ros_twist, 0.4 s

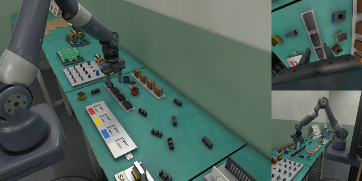R 479 178 68, 0 -1 -100, 100 1 0, 46. Base. Camera 170 -627 618, 38 72 -58, 87 -49 -5

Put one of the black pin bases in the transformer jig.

twist: {linear: {x: 0.005, y: 0.015, z: -0.007}, angular: {x: 0.02, y: 0.00, z: 0.03}}
gripper: {position: 0.046}
cmd_vel: {linear: {x: 0.000, y: 0.000}, angular: {z: 0.000}}
